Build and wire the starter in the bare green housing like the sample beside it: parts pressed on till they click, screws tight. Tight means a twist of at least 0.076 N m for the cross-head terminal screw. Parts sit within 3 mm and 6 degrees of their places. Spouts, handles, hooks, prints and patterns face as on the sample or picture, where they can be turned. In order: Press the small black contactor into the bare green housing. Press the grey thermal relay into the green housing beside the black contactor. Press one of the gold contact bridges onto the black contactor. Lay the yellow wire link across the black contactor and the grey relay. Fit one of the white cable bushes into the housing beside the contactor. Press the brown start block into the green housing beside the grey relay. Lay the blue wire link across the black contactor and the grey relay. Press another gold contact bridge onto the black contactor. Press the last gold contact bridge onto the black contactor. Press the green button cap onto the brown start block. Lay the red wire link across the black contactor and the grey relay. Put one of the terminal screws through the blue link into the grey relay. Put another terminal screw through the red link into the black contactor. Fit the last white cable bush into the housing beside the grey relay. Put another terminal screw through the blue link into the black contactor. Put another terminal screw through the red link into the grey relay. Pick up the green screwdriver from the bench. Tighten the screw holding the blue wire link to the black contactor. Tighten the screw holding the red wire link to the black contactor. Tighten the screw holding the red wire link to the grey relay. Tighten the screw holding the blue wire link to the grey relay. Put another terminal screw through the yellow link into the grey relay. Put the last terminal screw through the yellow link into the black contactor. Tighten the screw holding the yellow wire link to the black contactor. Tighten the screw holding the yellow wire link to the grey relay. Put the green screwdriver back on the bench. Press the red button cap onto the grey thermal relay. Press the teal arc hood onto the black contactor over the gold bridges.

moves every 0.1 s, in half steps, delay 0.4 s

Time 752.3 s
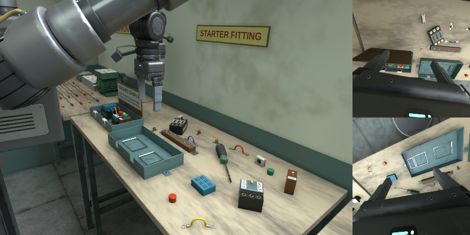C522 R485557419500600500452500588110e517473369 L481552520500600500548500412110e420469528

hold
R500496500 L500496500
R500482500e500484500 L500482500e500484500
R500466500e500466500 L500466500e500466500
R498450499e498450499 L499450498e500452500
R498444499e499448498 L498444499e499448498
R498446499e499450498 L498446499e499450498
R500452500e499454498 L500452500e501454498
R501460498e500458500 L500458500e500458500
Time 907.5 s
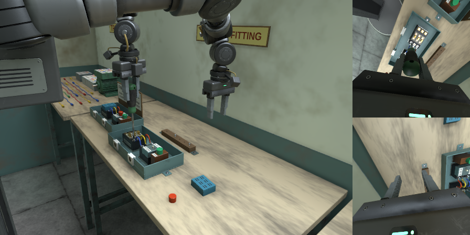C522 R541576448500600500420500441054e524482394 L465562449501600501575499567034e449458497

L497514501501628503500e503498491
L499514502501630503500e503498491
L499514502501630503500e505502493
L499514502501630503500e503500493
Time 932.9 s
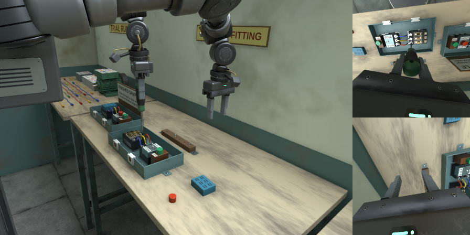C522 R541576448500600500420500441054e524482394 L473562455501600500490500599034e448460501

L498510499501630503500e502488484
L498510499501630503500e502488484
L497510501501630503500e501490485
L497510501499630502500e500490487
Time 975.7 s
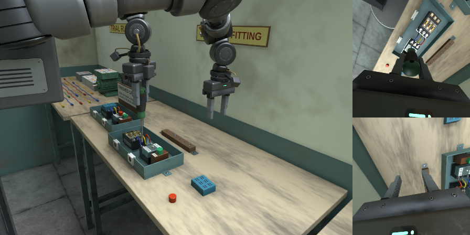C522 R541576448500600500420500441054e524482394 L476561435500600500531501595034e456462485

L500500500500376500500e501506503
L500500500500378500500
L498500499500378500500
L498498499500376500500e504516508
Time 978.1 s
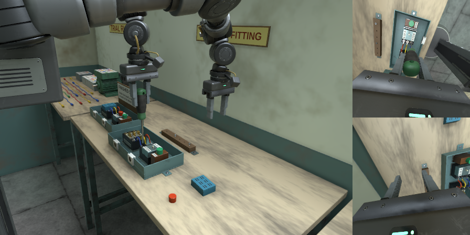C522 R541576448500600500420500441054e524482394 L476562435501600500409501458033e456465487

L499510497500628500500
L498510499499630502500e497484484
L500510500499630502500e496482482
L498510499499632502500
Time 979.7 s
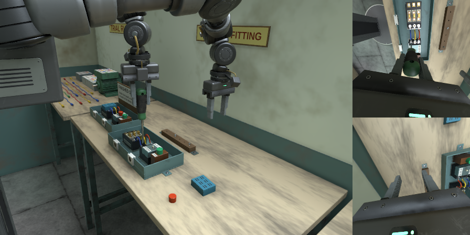C522 R541576448500600500420500441054e524482394 L476562435501600501599499513033e453453477

L499510502501628503500
L497510501502618501500
L497502501500562500500
L499494502499496502500
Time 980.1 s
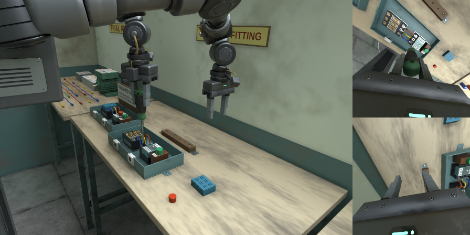C522 R541576448500600500420500441054e524482394 L476562435501600501575500434033e453452477

L500492500499432502500
L500494500499392502500
L498498499500372500500e507516515
L500498500500370500500
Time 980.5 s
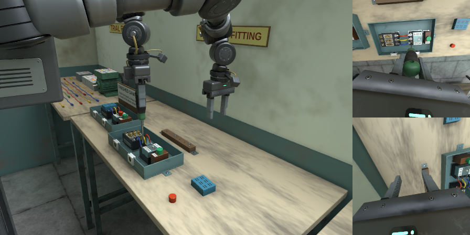C522 R541576448500600500420500441054e524482394 L476562435501600500539500408033e452451476

L500498500501370498500
L501500498500368500500
L500500500500368500500e506522517
L500500500498366499500
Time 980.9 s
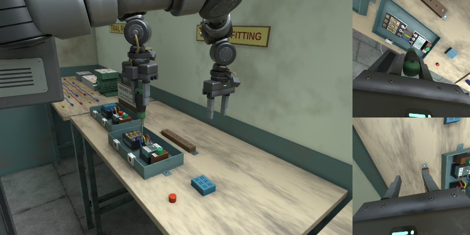C522 R541576448500600500420500441054e524482394 L476561435500600501593501463033e453453479

L500498500501368498500
L498500499500370500500e505520515
L500500500500368500500
L500500500500368500500
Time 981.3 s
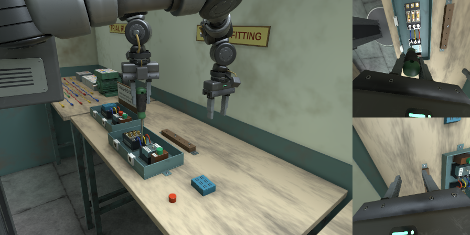C522 R541577448500600500420500441054e524482394 L476561435499600500587501550033e455458482

L500498500500368500500
L497500501500370500500e504520512
L498500499500370500500
L500500500500370500500e501506503
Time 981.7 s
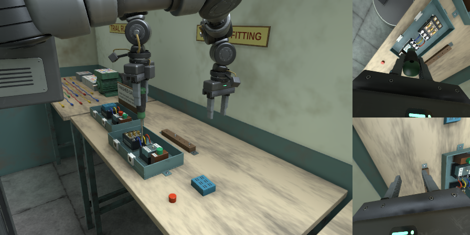C522 R541576448500600500420500441054e524482394 L476561435499600500515500599033e456463485

L500498500500368500500
L500498500500368500500
L498500499500368500500
L500500500500370500500e504518506
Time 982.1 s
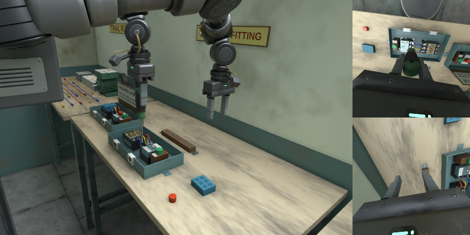C522 R541576448500600500420500441054e524482394 L476561435500600499432500574033e457466487

L499500502500370500500e499494497
L498498499500368500500e498490495
L498498499500368500500
L498500499500378500500
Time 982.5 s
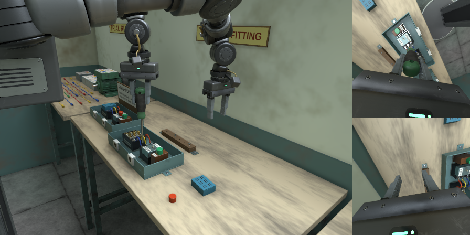C522 R541576448500600500420500441054e524482394 L476562435500600499400500493033e457470489

L500508500500418500500
L500516500
L498514499500492500500
L498512499500500500500
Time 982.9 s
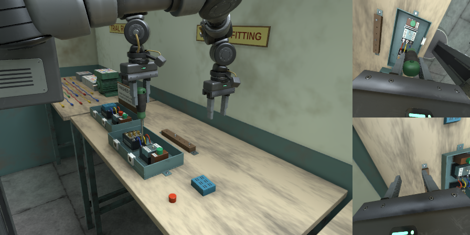C522 R541576448500600500420500441054e524482394 L476561435500600500442500418033e457471489

hold
hold
L501512503499548502500e499494497
L499512502499596502500e498486495
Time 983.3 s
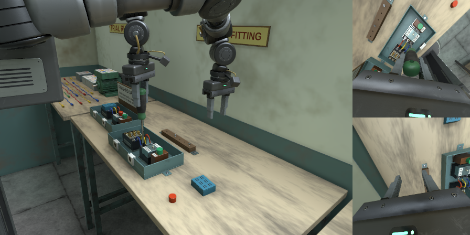C522 R541576448500600501420500441054e524482394 L476562435501600500456501410033e458472489

L500512500500624500500e498486495
L500512500500628500500e498488493
L500512500499628502500e498488493
L500512500499628502500e498488493
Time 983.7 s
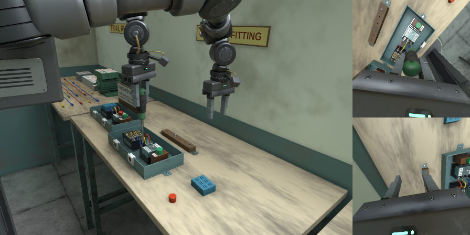C522 R541576448500600500420500441054e524482394 L476562435501600500432500426033e457470488

L500512500499628502500e498490493
L498512499500626500500e498488489
L498512499500626500500e498486489
L499512497499626502500e499486487
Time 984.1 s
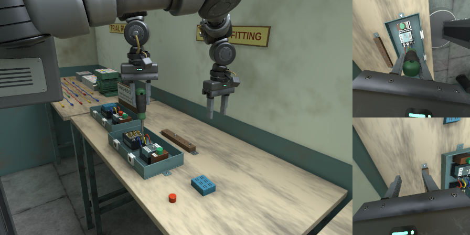C522 R541576448500600500420500441054e524482394 L476562435501600500400501503033e457466487

L501512498499628502500e499488485
L498512499499628502500e499490485
L498512499499630502500e499488487
L498514499499630502500e498488482
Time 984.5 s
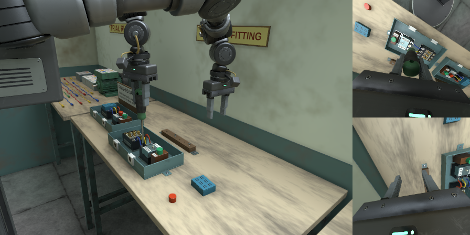C522 R541576448500600500420500441054e524482394 L476562435501600500437501577033e456462485

L498514499499628502500e498486482
L498514499499628502500e499488480
L498514499499628502500e499488480
L498514499501628503500
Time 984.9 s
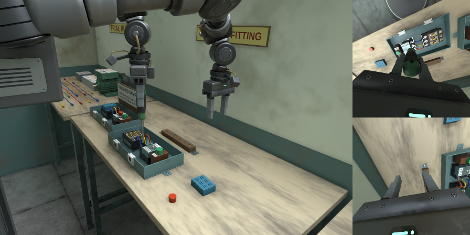C522 R541576448500600500420500441054e524482394 L476562435500600500517500599033e455458482

L498514499501628503500e503504493
L497514501501628503500e504510500
L497514501499628502500e501502496
L497514503499628502500e504508501
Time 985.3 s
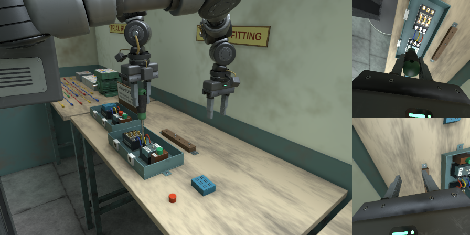C522 R541576448500600500420500441054e524482394 L476562435500600500585500552033e453453478

L497514501501628503500e506510500
L499514502501628503500e505506493
L499514502501628503500e500494483
L499512502501618503500e497488480
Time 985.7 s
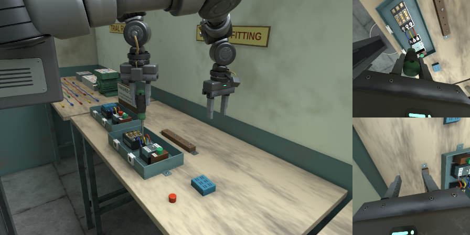C522 R541576448500600500420500441054e524482394 L476562435501600500595499470033e453453477

L497504501502562501500
L499496502500494500500
L500494500499430502500
L500496500499394502500
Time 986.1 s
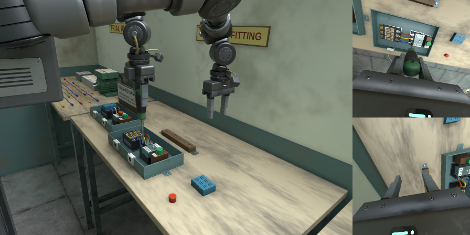C522 R541576448500600500420500441054e524482394 L476562435501600500542500409033e452451475

L498498499500376500500
L498498499501370498500
L500500500500370500500e506518517
L502500501498370499500
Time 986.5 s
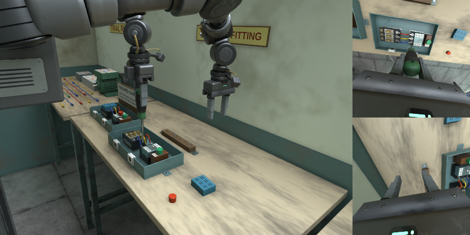C522 R541577448500600500420500441054e524482394 L476562435500600500568501427033e453452477

L502500501498370499500
L500500500500372500500
L498500499500370500500e506522513
L498500499500370500500
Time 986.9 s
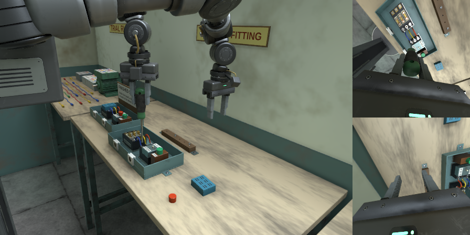C522 R541576448500600500420500441054e524482394 L476562435500600500600500507033e454456481

L498498499500370500500
L500498500500370500500
L500500500500370500500e505520510
L500500500500370500500
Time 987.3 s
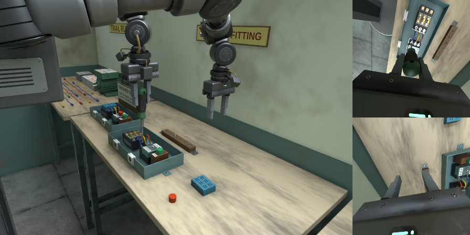C522 R541577448500600500420500441054e524482394 L476562435499600500558501582033e455461484

L500500500500370500500
L500500500500368500500e502510505
L499500502500370500500
L497500501500370500500
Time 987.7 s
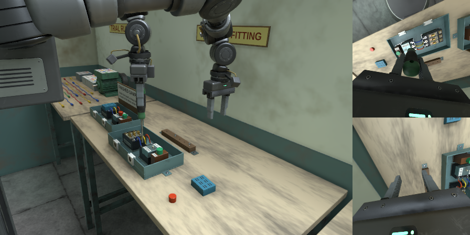C522 R541577448500600500420500441054e524482394 L476562435500600499474501597033e456465487

L498500499500370500500e504518508
L500498500500372500500
L500498500500372500500e499494497
L498500499500372500500e499492497
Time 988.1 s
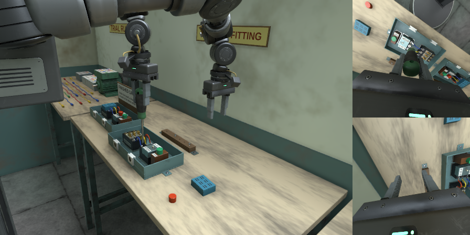C522 R541576448500600500420500441054e524482394 L476562435500600499408500540033e457468488

L498498499500370500500
L498502499500378500500
L500508500500418500500
L500516500500464500500
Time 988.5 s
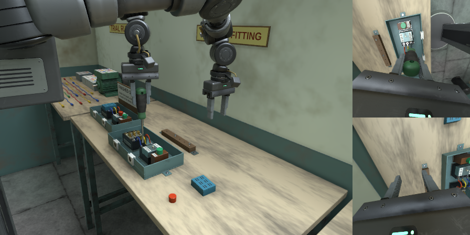C522 R541577448500600500420500441054e524482394 L476562435500600500411500455033e457469488

L498514499
L498510499500500500500
hold
hold
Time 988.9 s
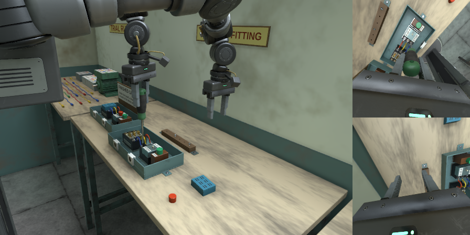C522 R541576448500600500420500441054e524482394 L476563435501600500451500413034e458472489

L501512503499548502500e499494497
L499512502499594502500e497488497
L500512500500622500500e498486495
L500512500500626500500e498488493
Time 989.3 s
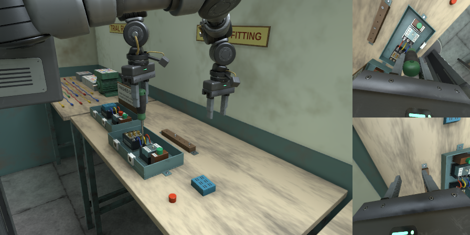C522 R541576448500600500420500441054e524482394 L476563435501600500451501413033e458472489

L500512500499626502500e498488493
L500512500499628502500e498486489
L500512500500628500500
L498512499500626500500
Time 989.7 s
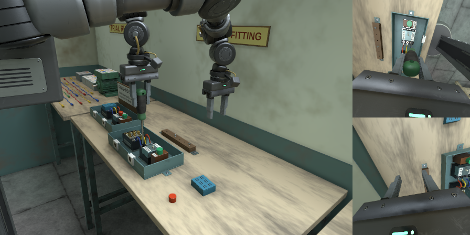C522 R541576448500600500420500441054e524482394 L476563435501600500406501465033e457468488

L498512499500626500500
L499512497499626502500
L501512498499626502500e497484484
L499512497499628502500e498484482
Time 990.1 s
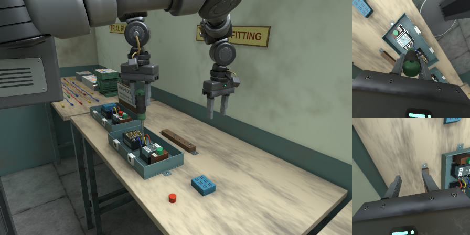C522 R541576448500600500420500441054e524482394 L476563435501600500412501548033e456464486

L498512499499628502500e498484482
L498512499499628502500e498486482
L498512499499626502500
L498512499499626502500
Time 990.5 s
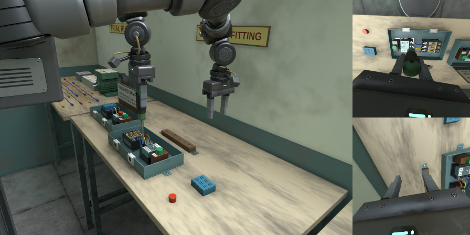C522 R541576448500600500420500441054e524482394 L476563435500600500477500597033e455460483

L498512499499628502500
L498512499501622503500e498486478
L498512499501596503500e499490480
L497512501499568502500e502500490
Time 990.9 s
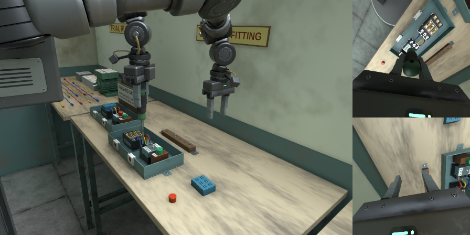C522 R541576448500600500420500441054e524482394 L476563435500600500558500582033e454456480

L502500501500484500500e500504504
hold
hold
hold
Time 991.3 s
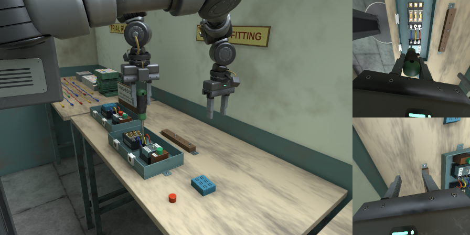C522 R541576448500600501420500441054e524482394 L476563435500600500595500530033e453453477

hold
L498490499501496498500
L500480500500492500500
L500472500
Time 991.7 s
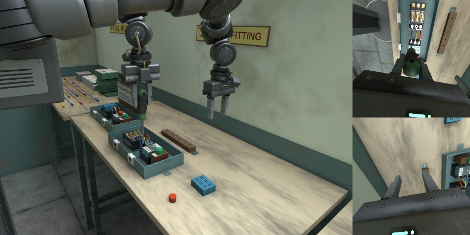C522 R541576448500600500420500441054e524482394 L477563435499600500589500546033e453454478

L498472499
L495464507
R498502499500500500464 L490454520
R490510503 L481452544
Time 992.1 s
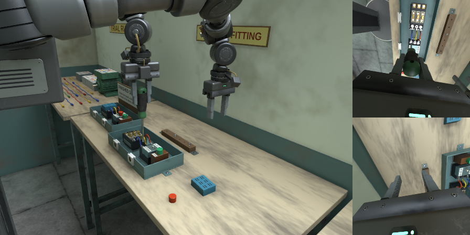C522 R541577448500600500420500441054e524482394 L477560435500600500587500549033e452452478

R478520507 L470458570
R457538512 L459470598e447464580
R441556516 L452482617e437472594
R426574521 L446488627e430482602
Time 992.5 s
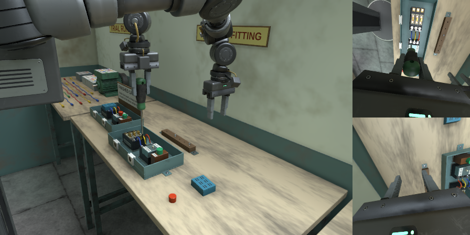C522 R541577448500600501420500441053e524483394 L475552438500600500587500549033e448446483

R420584521 L445490631e422490606
R427580520 L445490631e413492602
R443566515 L446492629e408496594
R463548508 L446492629503498499500e402510598
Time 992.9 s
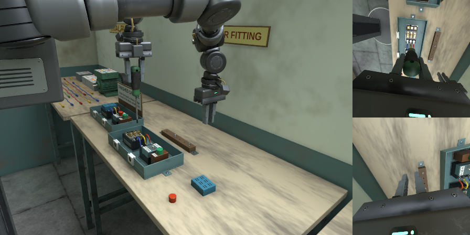C522 R531587451500600500420500441018e523489397 L466547460500600500587500549033e436441501

R482528504 L447490625e399526599
R495512502 L452492612e404538590
L458494595e415540573
L470494570e440528546
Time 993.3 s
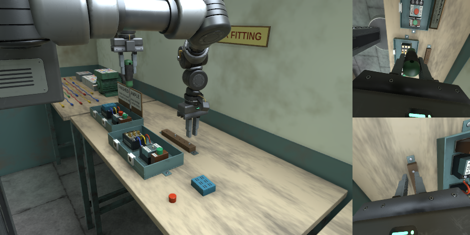C522 R519601454500600500420500440018e521499402 L455546486500600500587500549033e417440521

L484494543e463512525
L493496519e484502509
Le495500502
hold
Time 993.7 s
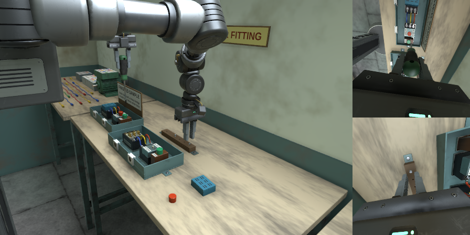C522 R518603455500600500420500441018e520500402 L446545506501600500587499549033e400447536

hold
hold
R500506500
R501514498
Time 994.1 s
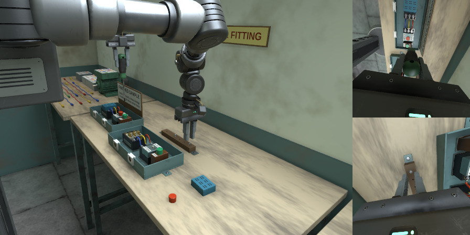C522 R518603454500600500420500441018e520500402 L446544508501600501587499549033e398448537

R501520498498500499500
R500522500
R500518500
R500512500
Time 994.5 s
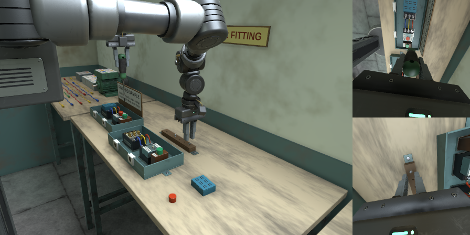C522 R518604454500600500420500441018e520501402 L445544508501600501587499549033e398448537

hold
hold
hold
R498500499500500500482
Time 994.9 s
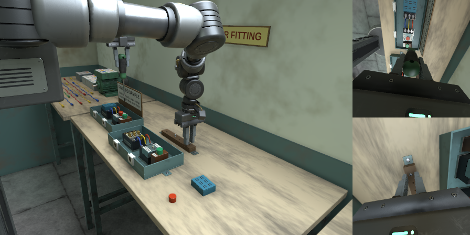C522 R518607454500600499420500441018e519504404 L446544508501600501587499549033e398448537

hold
hold
hold
hold
hold
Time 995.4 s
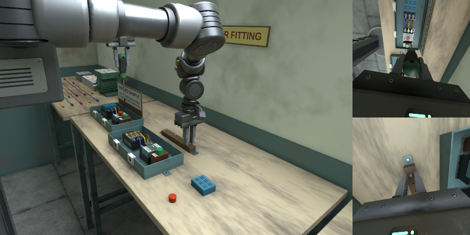C522 R518608454500600500420500441010e519504404 L446544508501600501587499549033e398448537

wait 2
R501492498
R497484497
R484472492
R465464485
R439456475
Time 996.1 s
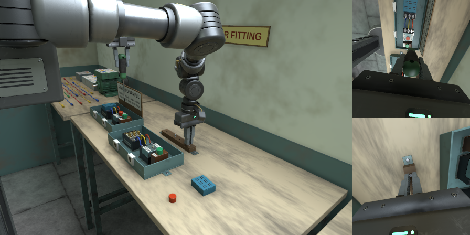C522 R518607454500600499420500441008e519504403 L446544508501600501587499549033e398448537

R413456463e510466485
R391460455e505468493
R381464452
R387476454
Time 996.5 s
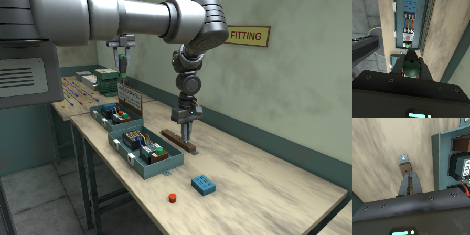C522 R512601452500600500420500441008e521499401 L446544508501600501587499549033e398448537

R404488460
R429506472
R456518481
R478524490
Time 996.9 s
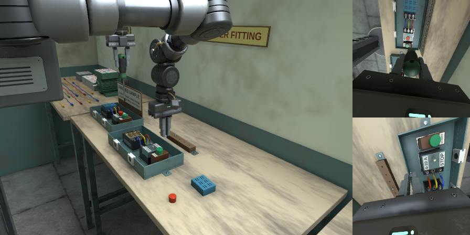C522 R490594443500600500420500441008e521494400 L446544508501600501587499549033e398448537

R491520497
R498512499
hold
hold
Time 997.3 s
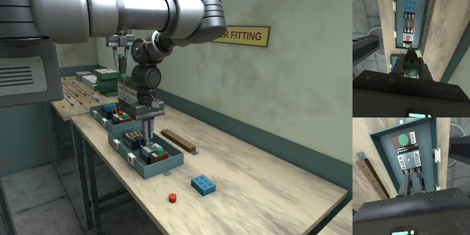C522 R480596438500600499420500441008e520498403 L446544508501600501587499549033e398448537

hold
R502504501
R502508501500498500500
R501512503
R499514502
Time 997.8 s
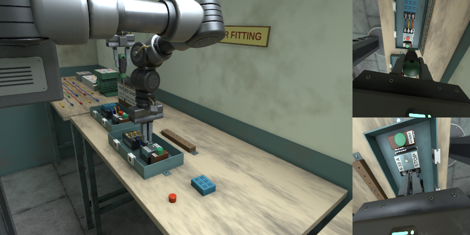C522 R480598438500600500420500441008e519499404 L446544508501600501587499549033e398448537

R500514500
R501510498
hold
L502500501
